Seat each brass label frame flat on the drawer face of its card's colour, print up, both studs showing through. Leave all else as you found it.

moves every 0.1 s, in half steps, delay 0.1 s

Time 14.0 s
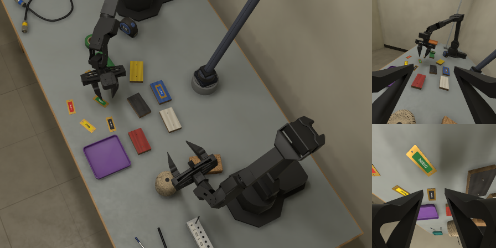C562 R466887475519589458593497536035 L526845408440508580576476560066

R396494468
R404496469492506499500
R416496472492504499500
R424496475492504499500
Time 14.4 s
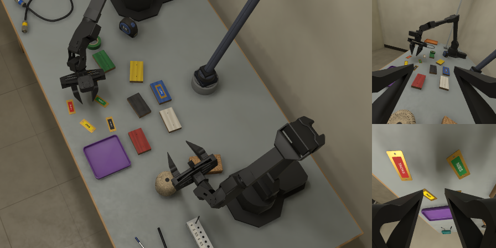C562 R450889471519588456594497534035 L526845408440508580576476560066

R434498478
R444500479492504501500
R455502482
R465502483
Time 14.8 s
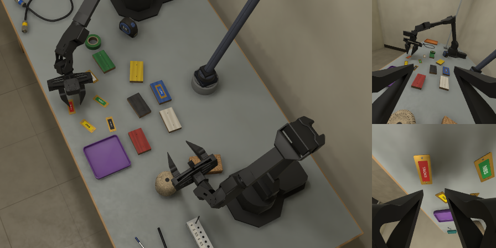C562 R440892469518587454594497533035 L526845408440508580576476560066

R475496484
R483490486494502501500
hold
hold
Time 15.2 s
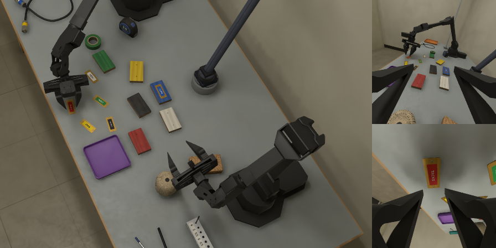C562 R437894468518587453595497532035 L526845408440508580576476560066

R495498493
R496512496496502502500
R496520498
R496520500
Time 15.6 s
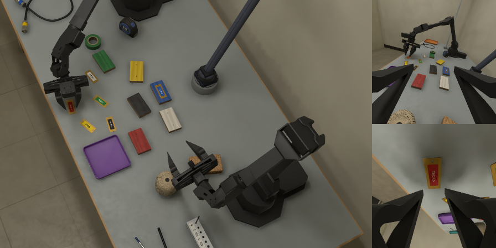C562 R437896468518586453595498532035 L526845408440508580576476560066

R496514498498502500500
R496508496
hold
hold
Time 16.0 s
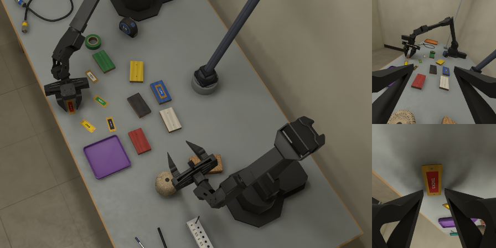C562 R437899468518586452595498531035 L526845408440508580576476560066

R496500498498502502486
hold
hold
hold
R500500500500500500495
